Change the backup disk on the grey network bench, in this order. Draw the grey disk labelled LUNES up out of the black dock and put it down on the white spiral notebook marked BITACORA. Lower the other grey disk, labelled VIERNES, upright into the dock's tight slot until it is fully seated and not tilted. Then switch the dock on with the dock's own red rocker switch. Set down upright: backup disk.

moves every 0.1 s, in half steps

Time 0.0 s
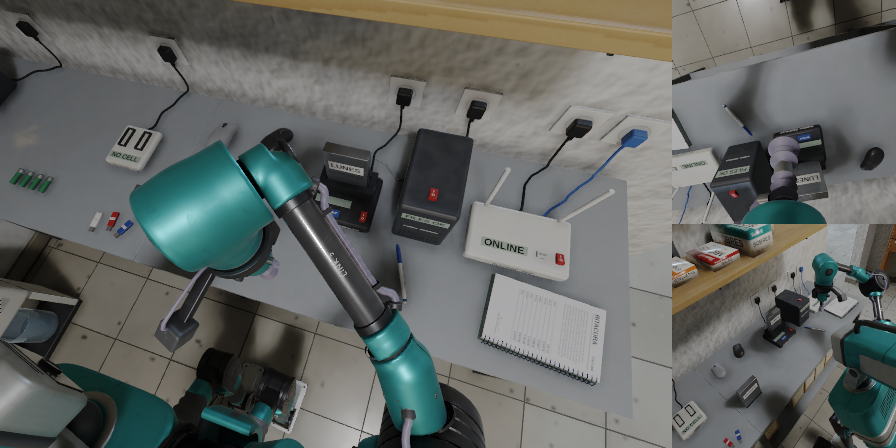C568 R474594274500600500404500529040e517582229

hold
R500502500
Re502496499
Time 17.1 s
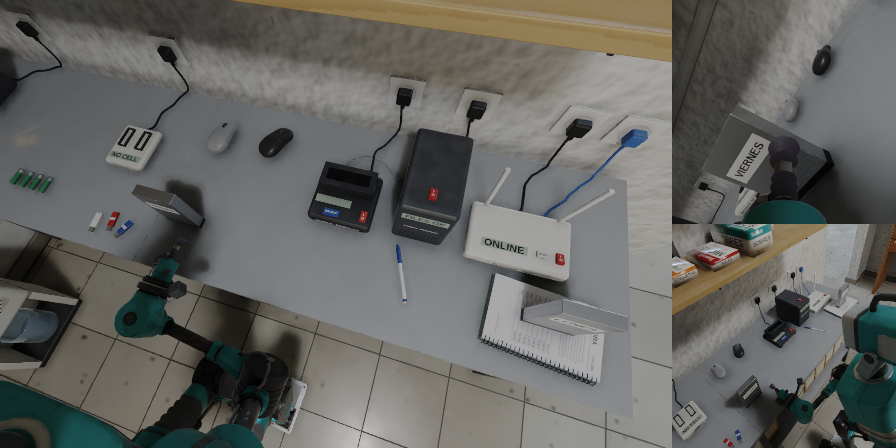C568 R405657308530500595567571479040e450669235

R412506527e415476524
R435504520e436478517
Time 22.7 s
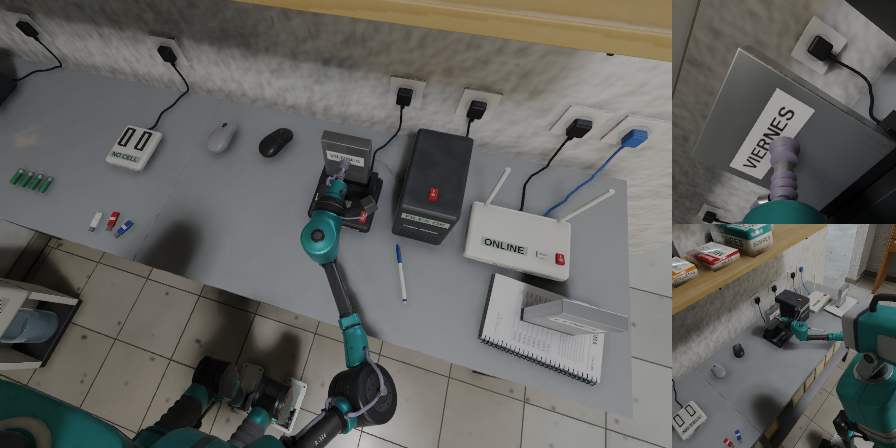C568 R497641343528498596568571482000e503652232

R499508498
R499508498
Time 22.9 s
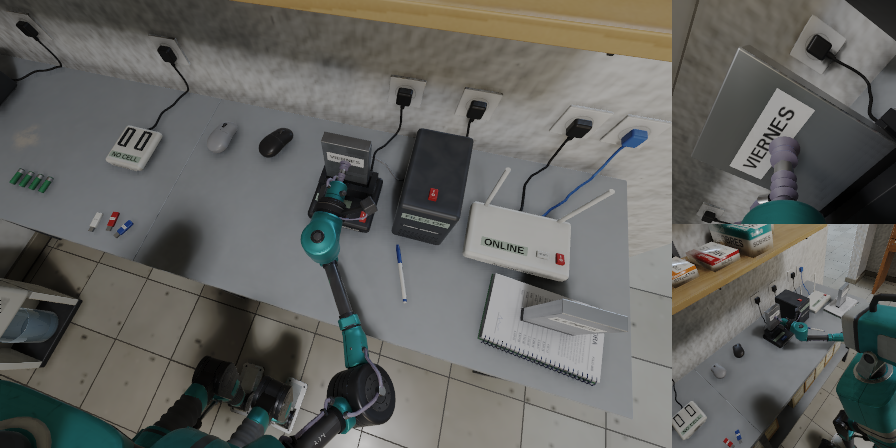C568 R497643343528498596568571482000e502653231

R500508500
R500508500
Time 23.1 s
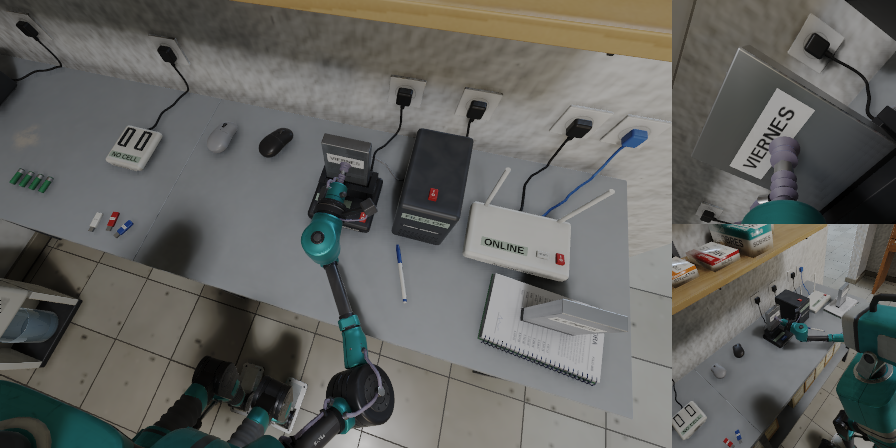C568 R497644343528498596568571482000e502653231

R500508500
R500508500
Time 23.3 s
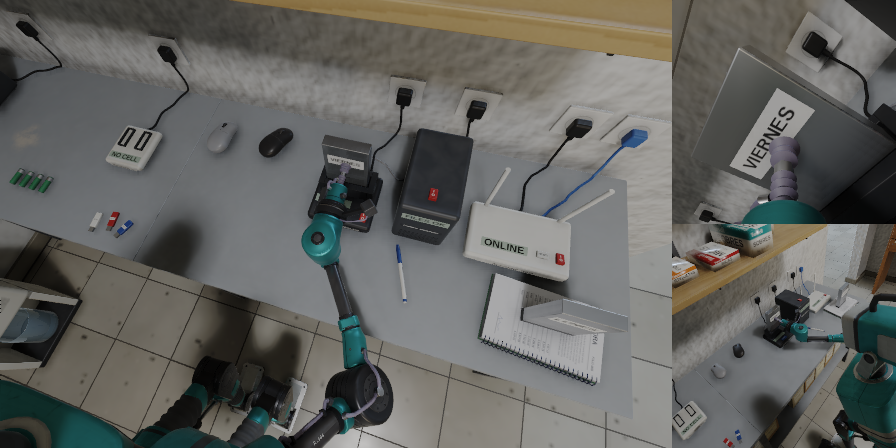C568 R497645343528498596568571482000e502653231

R499508498
R499508498
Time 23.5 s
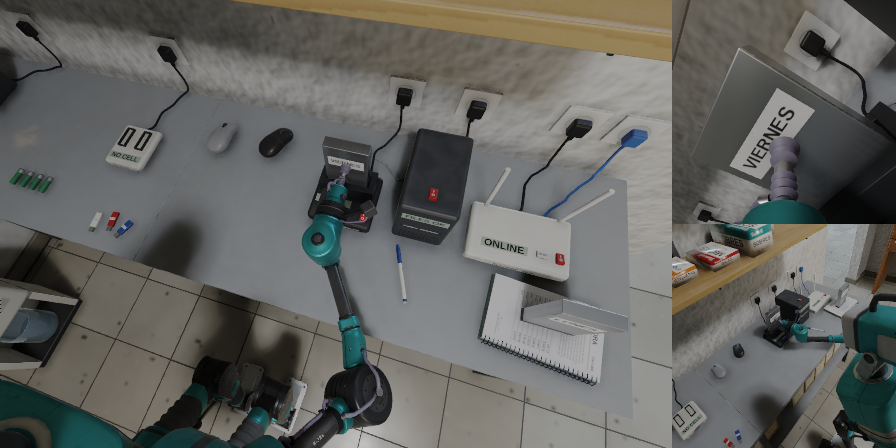C568 R497646343528498596568571482000e501654231

R498506501
R498508501
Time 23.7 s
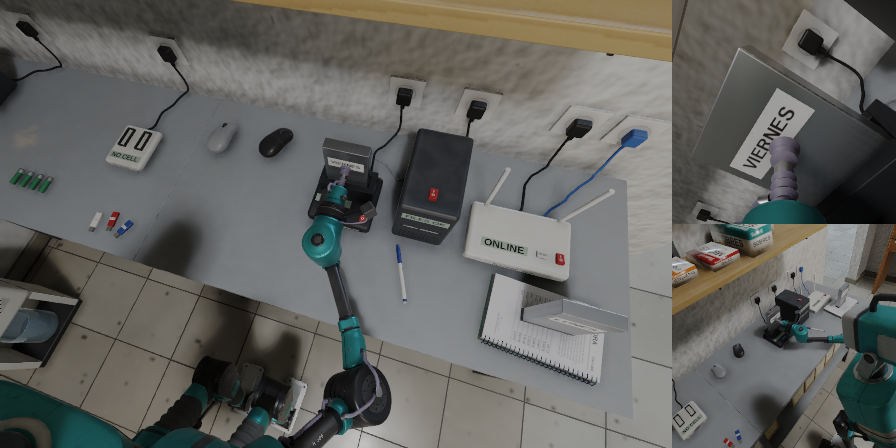C568 R497647343528498596568571482000e501654231

R500508500
R502508499
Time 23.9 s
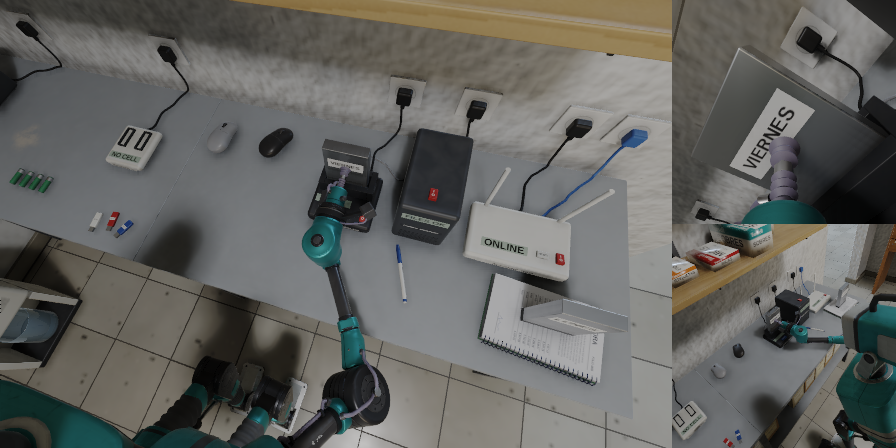C568 R497648343528498596568571482000e500655231

R501508497
R499508498
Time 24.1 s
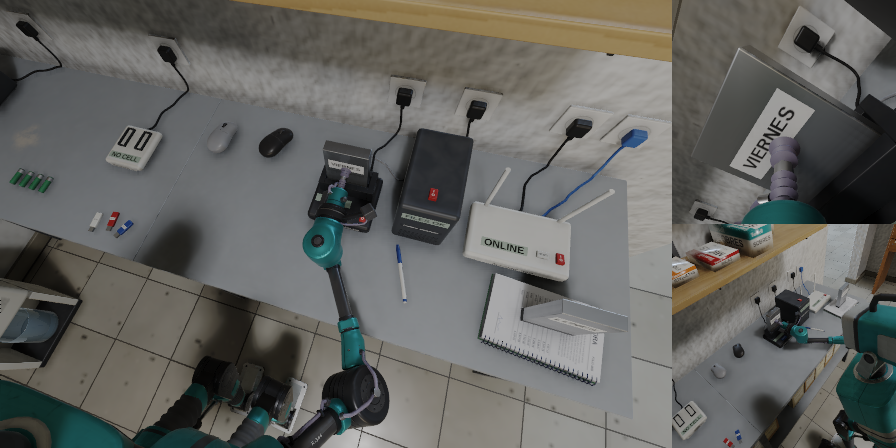C568 R497650343528498596568571482000e500655230

R500508500
R500508500
